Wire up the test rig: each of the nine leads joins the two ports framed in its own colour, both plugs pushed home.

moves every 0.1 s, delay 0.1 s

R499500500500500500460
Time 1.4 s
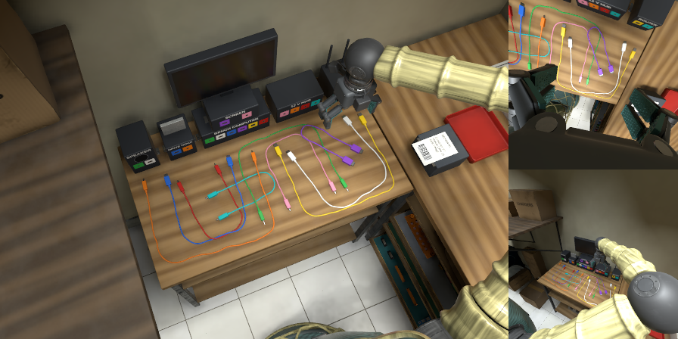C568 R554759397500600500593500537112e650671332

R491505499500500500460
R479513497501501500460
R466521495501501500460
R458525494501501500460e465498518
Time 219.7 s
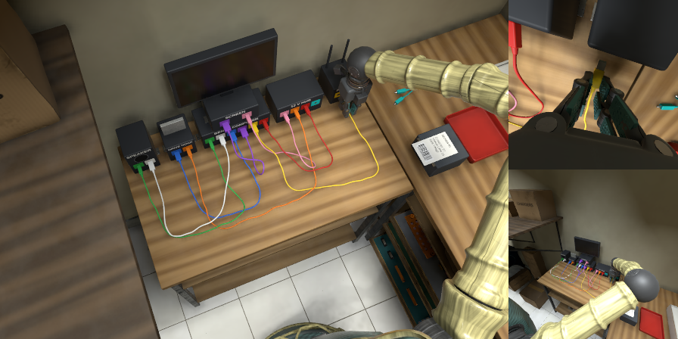C568 R567815434500600500593500538014e637695358

hold
hold
R498499502501500500500
R497499505
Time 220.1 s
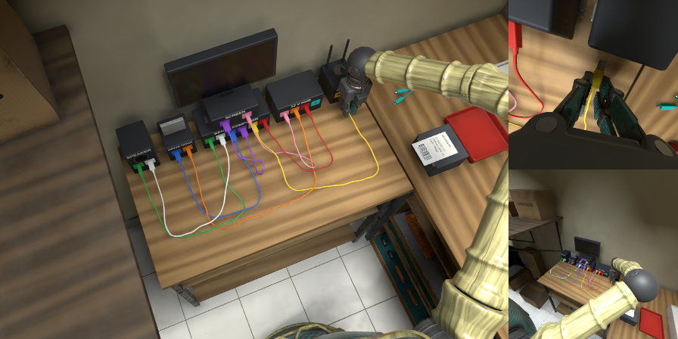C568 R567815434500600500593500538014e637695358

R497499506501500500500
R497500507
R496500510
R494500512501500501500
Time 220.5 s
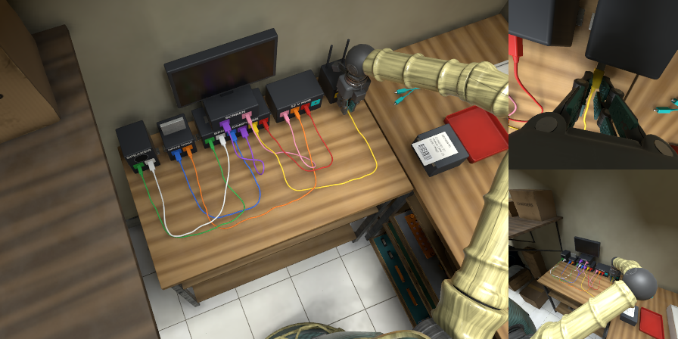C568 R566815437500600501593500538014e634696359

R494499513502500501500
R494499513503500501500
hold
R497498508503500501500
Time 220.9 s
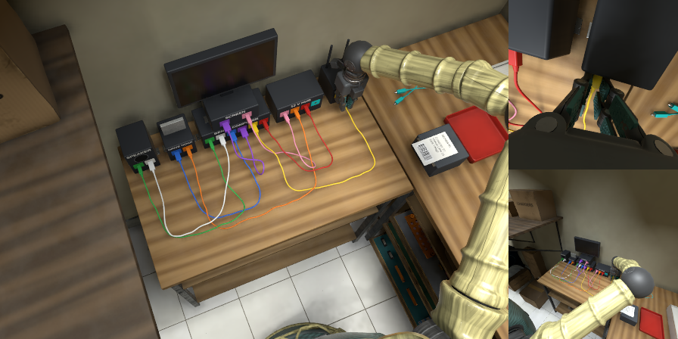C568 R565815440500600501593500537014e633697360

R499498504502500501500
R499498500501500500500e504500499
R500498499
R499498499500500500500
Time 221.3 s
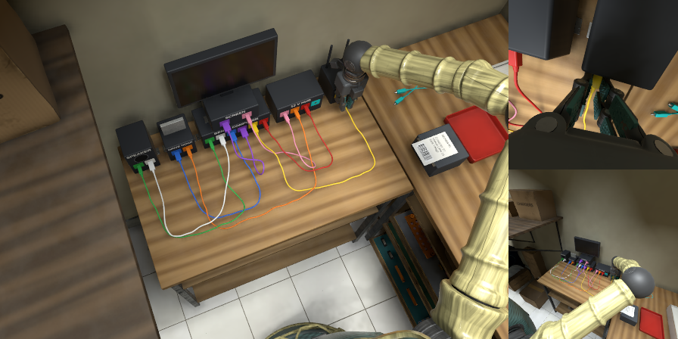C568 R565815440500600501593500537014e633697360

hold
hold
R499499499500499500510
R499499499500499500507
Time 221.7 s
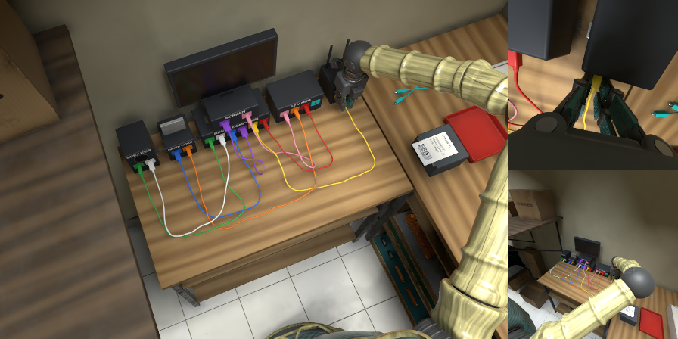C568 R565815440500600501593500537014e633697360

hold
R500499500
R500498500
R500491498
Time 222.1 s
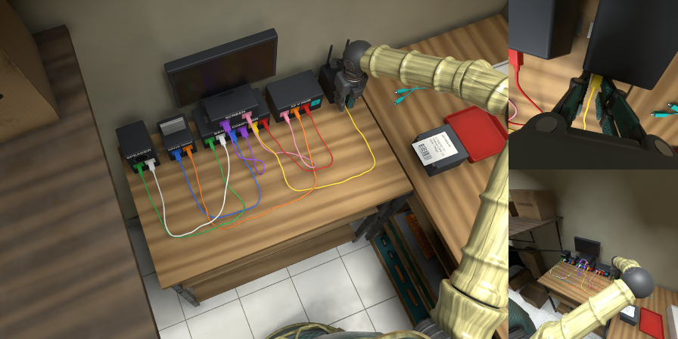C568 R565814439500600501593500538021e633697360

R502484496
R508485489501498500500
R516490485500493500500
R530496496500480500500e532509490
